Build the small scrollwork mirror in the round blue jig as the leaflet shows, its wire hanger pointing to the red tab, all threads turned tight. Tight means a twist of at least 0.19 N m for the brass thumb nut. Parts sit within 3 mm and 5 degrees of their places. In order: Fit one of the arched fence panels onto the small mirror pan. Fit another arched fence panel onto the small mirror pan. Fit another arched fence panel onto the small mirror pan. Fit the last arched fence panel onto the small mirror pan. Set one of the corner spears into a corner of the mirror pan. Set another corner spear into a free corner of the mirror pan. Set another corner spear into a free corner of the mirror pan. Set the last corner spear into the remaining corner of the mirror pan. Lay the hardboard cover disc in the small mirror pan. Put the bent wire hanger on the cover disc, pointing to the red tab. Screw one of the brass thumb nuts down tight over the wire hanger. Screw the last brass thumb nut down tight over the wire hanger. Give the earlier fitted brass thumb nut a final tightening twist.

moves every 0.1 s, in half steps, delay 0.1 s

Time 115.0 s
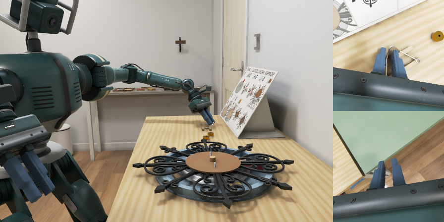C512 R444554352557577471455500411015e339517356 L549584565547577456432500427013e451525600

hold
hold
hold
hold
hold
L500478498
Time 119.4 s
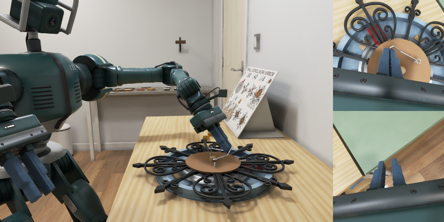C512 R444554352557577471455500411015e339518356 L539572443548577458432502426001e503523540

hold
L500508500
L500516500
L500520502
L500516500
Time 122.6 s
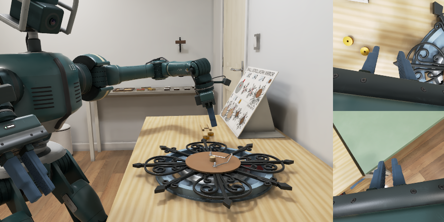C512 R444554352557577472455500411015e339518356 L540569509519598499492500400038e487520574

L505510594500470522500
L504518588500472522500
L504530560499480516500
L502536534499488508500
L501524514500496504500
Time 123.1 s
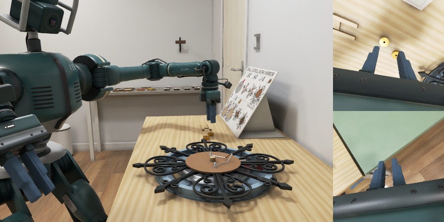C512 R444554352557577471455500411015e339518356 L542574531501600500516500401038e483521579

hold
L500500500
hold
L500504500
L500524500
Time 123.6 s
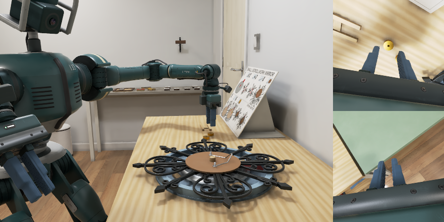C512 R444554352557577471455500411015e339518356 L542576532500600500517500401038e483522579

L500544500e500500500
L500548500
L500542500
L500528500
L500512500
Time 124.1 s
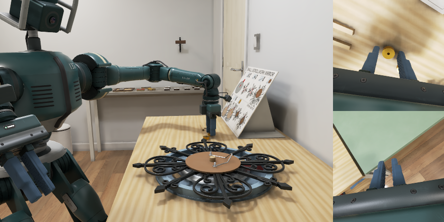C512 R444554352557577472455500411015e339517356 L542587532500600500517500401038e483523578

hold
hold
L500498500500500500462
hold
hold
hold
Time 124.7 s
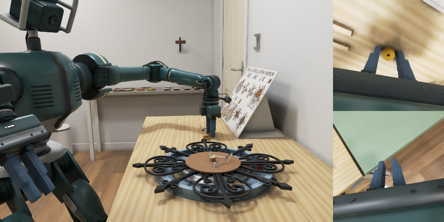C512 R444554352557577471455500411015e339517356 L542587532500600500517500401025e483523578

hold
hold
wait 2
L500476498500498500500
L497450492500496500500
L494430472500490500500
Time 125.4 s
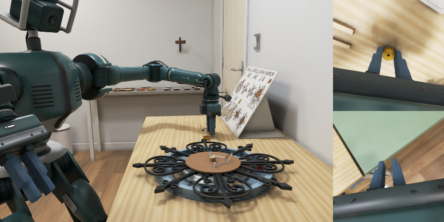C512 R444554352557577471455500411015e339517356 L541582531500600500518500402025e483522579

L490426449500482500500
L486442423500474500500
L485466407500468500500e535484453
L483486397500464500500e540484443
L482496395500462500500
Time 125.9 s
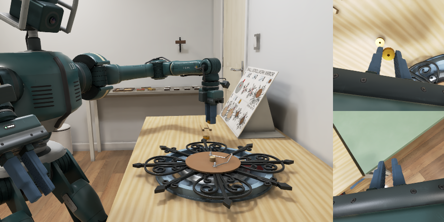C512 R444554352557577471455500411015e339518356 L538569510501600501543500410025e491518569

L482500395500462500500
L482500395498462500500
L480500395498462500500
L482500395498464500500
L482500395500464500500
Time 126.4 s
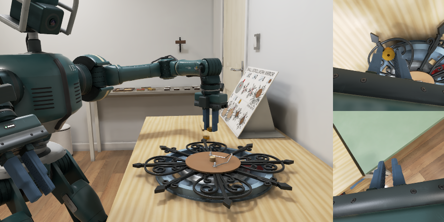C512 R444554352557577471455500411015e339518356 L533569481501600500571500430025e500517549

L483500397500462500500
L483500397498462500500
L483504399498464500500
L486510423500472498500e503496434
L490512449500474498500e501496454
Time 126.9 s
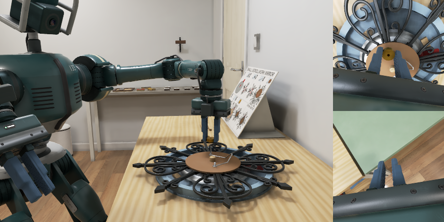C512 R444554352557577471455500411015e339518356 L528570455501600501590500457025e504516526

L496506474498446500500
L499504492498418500500
L500500500500440500500
L500500502500478500500
hold
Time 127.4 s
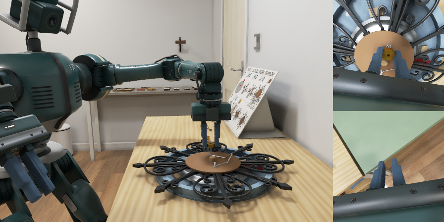C512 R444554352557577472455500411015e339518356 L527571451501600500600499501025e504516523

hold
L500512500
L500526500
L500528502
L500522500500506500500
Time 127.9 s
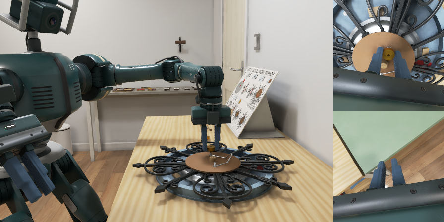C512 R444554352557577471455500411015e339518356 L527576451501600500600499501025e504518523

L500510500500542500500
L500502500500582500500
L500502500500602500500
L500502500502604500500
L500502500502604500500
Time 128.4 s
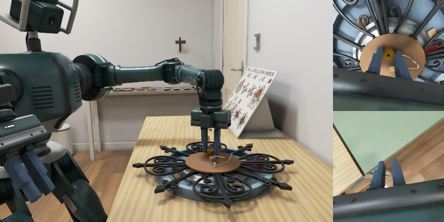C512 R444554352557577471455500411015e339518356 L527577451501600500577500436024e504519523

L500502500500604500500
L500502500500604500500
L500502500500606500500
L500502500500604500500e500498500
L500502500500602500500
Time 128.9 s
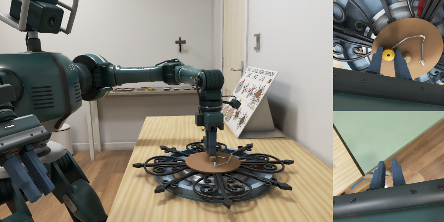C512 R444554352557577471455500411015e339518356 L527577451501600500490500401024e504520523

L500502502500604500500
L500502502502604500500
L500502502502604500500
L500502502500602500500
L500502502500602500500
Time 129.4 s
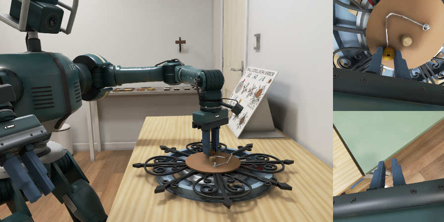C512 R444554352557577471455500411015e339518356 L527577451501600500412500453024e504520523

L500502502502604500500
L500502502502602500500
L500502502500602500500e500494500
L500502502500604500500
L500502502502604500500
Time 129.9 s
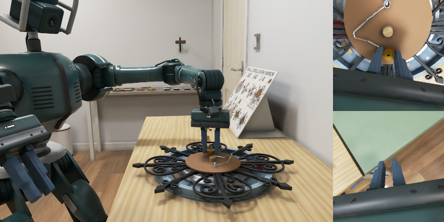C512 R444554352557577472455500411015e339518356 L527577451500600500412500547024e504520523

L500502502502604500500
L500502502500604500500
L500502502500604500500
L502502502500604500500
L502502502502604500500
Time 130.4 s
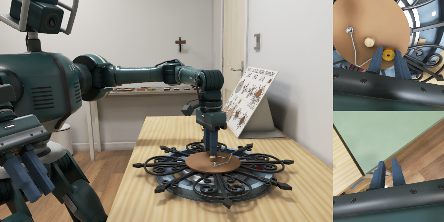C512 R444554352557577471455500411015e339518356 L527577451500600500490500600024e504521523

L502502502502604500500
L502502500500604500500
L502502500500604500500
L502502500500602498500
L500502500500598498500e500492500
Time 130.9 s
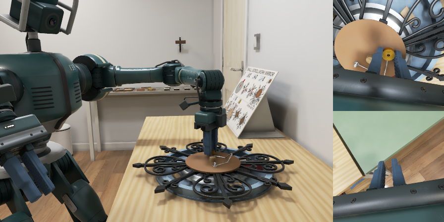C512 R444554352557577471455500411015e339518356 L527577451500600500577500564024e504521523

L500502500500560500500
L500502500502522500500
hold
hold
L500502500500498500510
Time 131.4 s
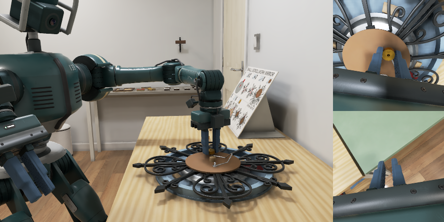C512 R444554352557577471455500411015e339518356 L527577451501600500591499540024e504520523

L500502500500498500508
hold
hold
R502500504500500500485 L500498500500492500500
R514504521500494500500 L502498500500456500500
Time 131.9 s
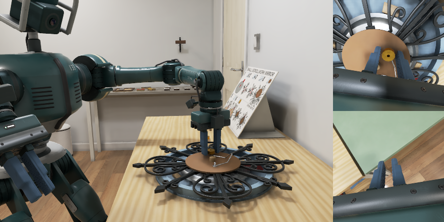C512 R445554352557577471455500411010e339518356 L527577452500600501590499543032e504520523

R527508542500488498500 L502500500498418500500
R545510563498484496500 L500500498498400500500
R560512578498480496500e565476485 L500500500500394500500
R566514584498478496500 L500500500500394500500
R564512584500478494500 L500500500500396500500
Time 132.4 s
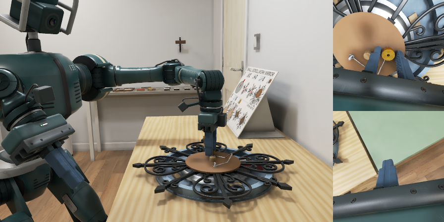C512 R457557369563575480470500405000e352514353 L527577451501600500523500597032e504520523

R561514590500478494500 L500500500500396500500
R557514592500478496500 L500500500500396500500
R551514595500478496500e582490502 L500500500500396500500
R547512599500478494500 L500500500500394500500
R541512599500478494500 L500500500500396500500
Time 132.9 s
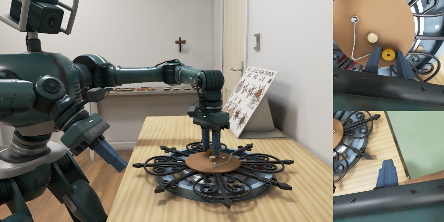C512 R472560394569572493490500401000e375512352 L527577451500600500432500573032e504520523

R539514599500478496500 L500500500500396500500
R545514597500478496500e584504520 L500500500498396500500
R551514597502476494500e586504530 L500500500498394498500
R553512594502476494500e583508534 L500500500500396500500
R553514590500478496500e579510536 L500500500500396500500
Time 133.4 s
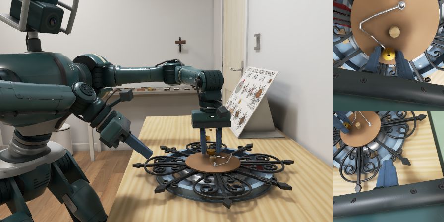C512 R485564421572569508511500401000e399513359 L527577451501600500401501483032e504520523

R553516590500478496500e577514543 L500500500500396500500
R548518587502478494500e567518543 L500500502500396500500
R537522568502484496500 L500500500500396500500e500490498
R523522542502490498500 L500500500500396500500
R511514519 L500498498500396500500
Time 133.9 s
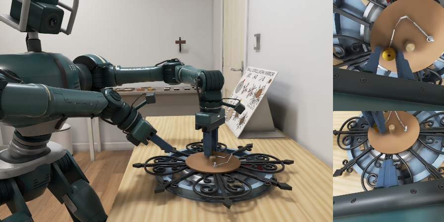C512 R497569441572566521527500404000e415518369 L527577451501600500460500408032e504519523

R502506504500498498500 L500500500500396500500
L500500500500394500500
R500500498 L500500500500396500500
L500500500500396500500
L500500500500396500500
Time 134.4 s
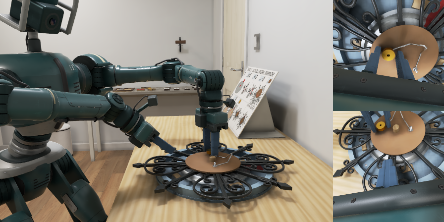C512 R497570442572565521528500404000e416519369 L527577451501600500554500416032e504519523

L500500500500394500500
L500500500500394500500
L498500500500396500500
L498500500500402500500
L500500500500440500500
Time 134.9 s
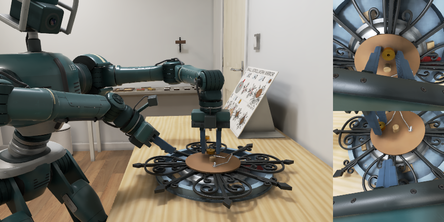C512 R497570442572565521528500404000e416519369 L527577451500600500600500498032e504519523

L502500500500480500500
L500500500
hold
L500500500500500500468
hold
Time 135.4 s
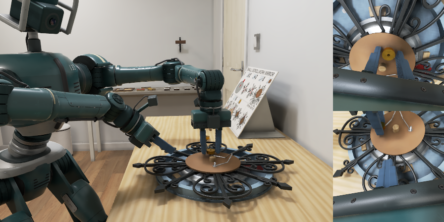C512 R497570442572565521528500404000e416519369 L527577451500600500600500507030e504519523

hold
hold
R502502502 L500500500500508500500
R506510504 L500500500500544500500
R512520505 L500500500500584500500
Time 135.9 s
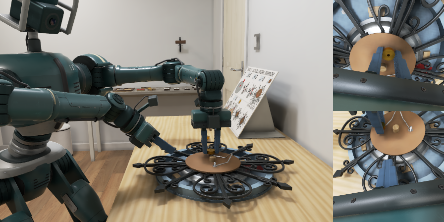C512 R498571442572565521528500404000e416519369 L527577451500600500600500493025e504519523

R514526505 L500500500500600500500e500496500
R510526505 L500500500500602500500
R506522502500500502500 L500500500500606500500
R502518502 L500500500500606500500
R502514500 L500500500500606500500
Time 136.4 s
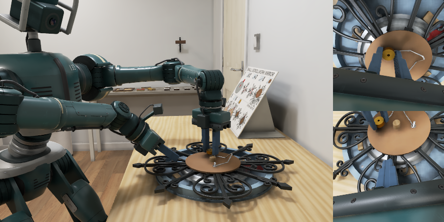C512 R500577443572566522528500404000e418524371 L527577451501600500550500413025e504519523

R502510500 L500500500500604500500
R502508500 L500500500500604500500
R502510500 L500500500500604500500
R500510500 L500500500500604500500
L500500500500604500500
